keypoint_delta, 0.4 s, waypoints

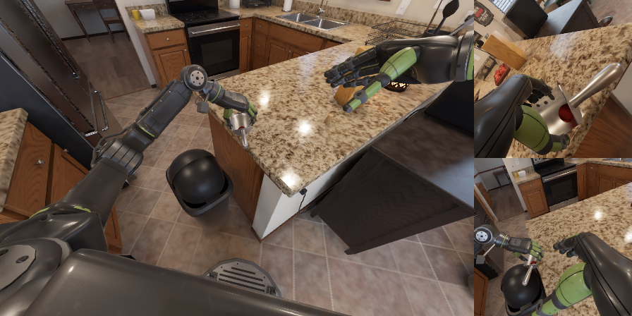R 199 157 304, -74 67 6, 8 -1 100, 96, tips 15 -12 123, 21 106 124, 4 106 125, -13 107 122, -28 104 102. L 14 384 479, 17 98 11, -98 18 -9, 61, tips 15 -10 124, 21 -84 125, 5 -86 125, -12 -88 122, -28 -86 109. Camera 1380, 0 77 64, 100 0 0

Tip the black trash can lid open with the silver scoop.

R500500500 L408505439516497499488502496t500466493i499519497m499511498r500506500l500501500
